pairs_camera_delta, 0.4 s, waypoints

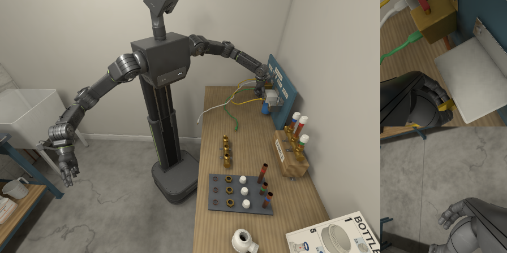R -481 220 703, 53 75 -40, -44 64 63, 33, tips 13 16 104, 20 62 105, 6 62 105, -8 34 56, -18 33 50. L 524 -205 1277, 19 98 3, 0 3 -100, 12, tips 11 -29 103, 18 -53 105, 3 -54 105, -9 -36 47, -18 -35 43. Base. Camera 1723, -5 -75 -66

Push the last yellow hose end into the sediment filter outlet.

R: position x=+0 y=+0 z=+0 rotation rx=+0.0 ry=-0.1 rz=+0.1 grip=+1 thumb thumb_x=+0 thumb_y=-1 thumb_z=+0 index index_x=+0 index_y=+1 index_z=+0 middle middle_x=+0 middle_y=+0 middle_z=+0 ring ring_x=-1 ring_y=+0 ring_z=+0 little little_x=+0 little_y=+0 little_z=+0 | L: position x=+6 y=+0 z=-1 rotation rx=-0.1 ry=-0.2 rz=+0.0 grip=-12 thumb thumb_x=+8 thumb_y=-29 thumb_z=-15 index index_x=+0 index_y=+15 index_z=-6 middle middle_x=+1 middle_y=+14 middle_z=-7 ring ring_x=+0 ring_y=+1 ring_z=+0 little little_x=+0 little_y=+0 little_z=+0 | base forward=+0 left=+0 turn_left=+0.0
